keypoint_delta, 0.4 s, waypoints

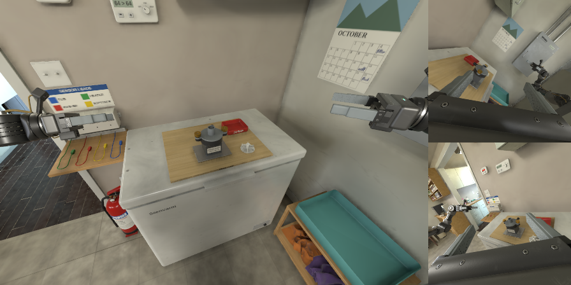R 306 170 374, -83 7 55, 55 11 83, 110. L -323 239 422, 90 7 43, 42 -43 -80, 110. Base. Camera 549, 0 62 78, 100 0 0

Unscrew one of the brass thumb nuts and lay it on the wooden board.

R500503506500500499500501499 L500502505501500500501501500 B599495443
